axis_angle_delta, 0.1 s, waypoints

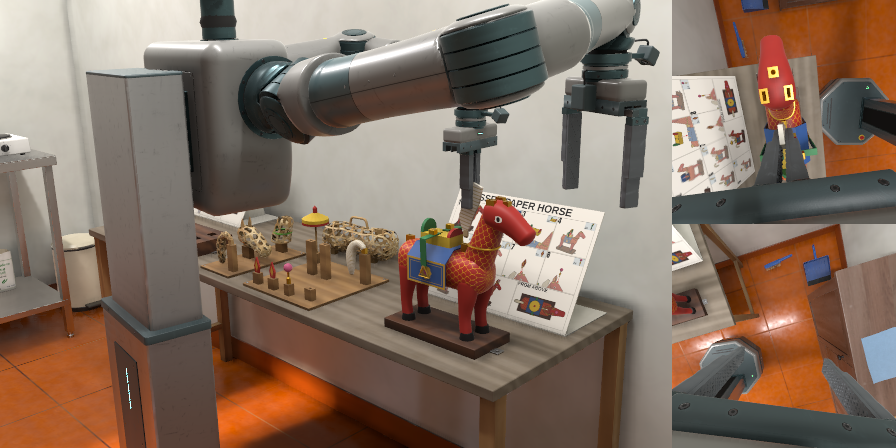R 383 -577 1173, 0 0 -100, -29 -96 0, 128. L 556 -133 1047, 0 1 -100, -99 -14 0, 6. Base. Camera -555 -1248 1427, 54 80 -26, 82 -57 -4

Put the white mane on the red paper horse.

right position: 0.0 -0.1 0.0; rotation: -0.07 -0.06 1.00 0.8
left position: -0.1 0.0 -0.9; rotation: -0.55 -0.82 -0.19 0.3; gripper: 0.7
base: 0.0 -0.1 0.0
